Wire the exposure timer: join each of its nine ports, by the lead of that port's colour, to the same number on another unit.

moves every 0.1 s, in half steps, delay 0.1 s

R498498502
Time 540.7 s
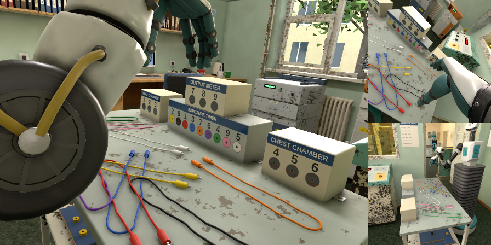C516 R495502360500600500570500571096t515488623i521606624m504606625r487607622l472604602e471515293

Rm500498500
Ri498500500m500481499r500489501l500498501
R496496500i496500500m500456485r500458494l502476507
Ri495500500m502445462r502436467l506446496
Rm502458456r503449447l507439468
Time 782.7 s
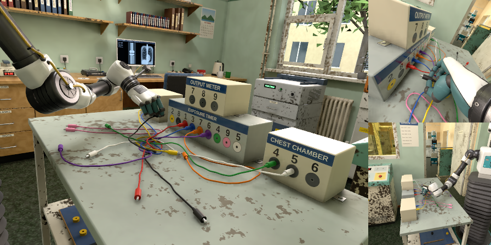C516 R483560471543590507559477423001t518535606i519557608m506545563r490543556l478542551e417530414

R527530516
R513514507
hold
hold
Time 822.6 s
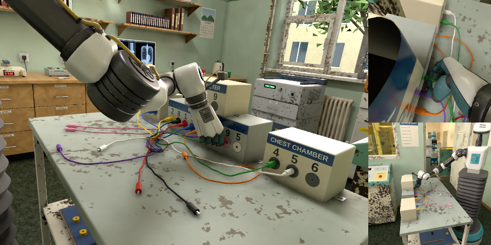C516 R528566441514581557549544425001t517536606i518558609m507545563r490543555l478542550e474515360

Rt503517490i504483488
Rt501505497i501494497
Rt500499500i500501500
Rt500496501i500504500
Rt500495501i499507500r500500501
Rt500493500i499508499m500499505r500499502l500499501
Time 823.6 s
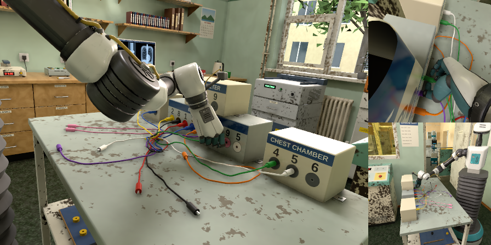C516 R528566441514581557549544425012t517528606i518566608m507543570r490542560l478540555e474515360

Rm500500503l501499504
Rl500500502
Rr500500501
R498492498r500500501
R497486494
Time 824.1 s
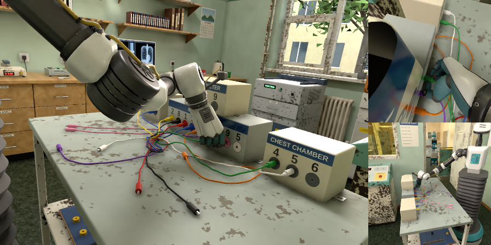C516 R528566441514581557549544425010t517529606i517565608m507543574r490541565l478539559e474515360

R495472484500496500500
R486460481500488502500
R466456493500470504500
R445462513501454506500
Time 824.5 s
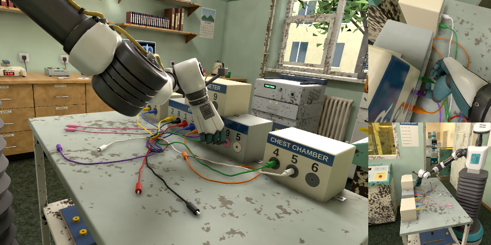C516 R527561439512581557551544426010t518529606i517565608m507543574r490541566l478539559e478509355

R429474534501442506500
R422482550501434508500
R421490557501432508500
R423490560501434508500
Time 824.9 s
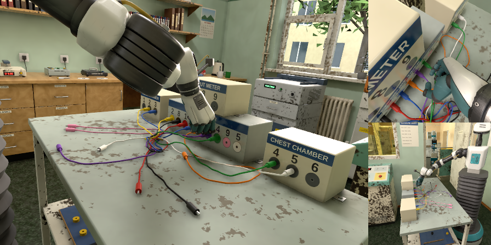C516 R514556444487581558572547450010t518529606i517565608m507543574r490541566l478539559e483501350

R429492556499440508500
R440494549497448506500
R453496536498460504500
R468496525500472502500
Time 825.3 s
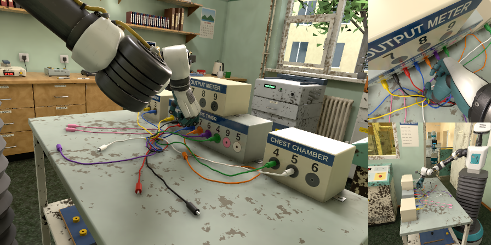C516 R499555455461580546584551483010t518529606i517565608m507543574r490541566l478539559e478510357

R483496511500486502500
hold
R498496498
R498496500
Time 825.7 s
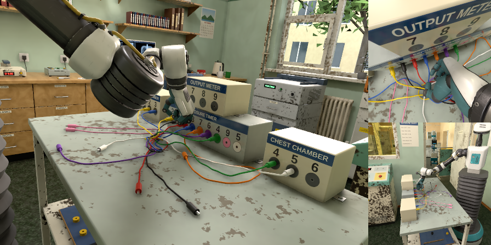C516 R494555458454579540585553493010t518529606i517565608m507543574r490541566l478539559e475513360

hold
B497499502
B488497508
B476493516
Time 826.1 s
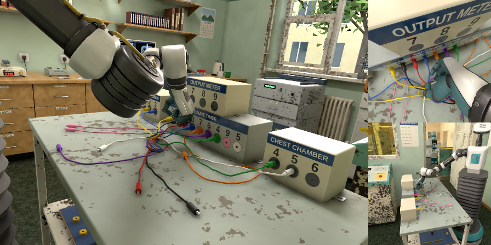C516 R494555458454579540585553493010t518529606i517565608m507543574r490541566l478539559e475513360

B464490524
B455487530
B449485533
B447483535
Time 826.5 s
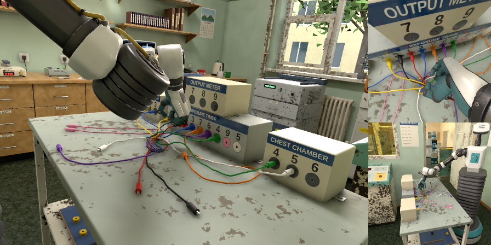C516 R490555451451579537585553500010t518529606i517565608m507543574r490541566l478539559e478512353

B448484535
B452485532
B459488527
B468491521
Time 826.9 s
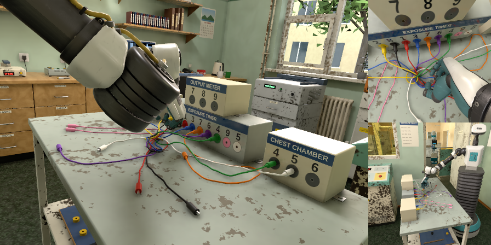C516 R486555442448579533585553507010t518529606i517565608m507543574r490541566l478539559e482513343

B480495514
B492498506
hold
hold
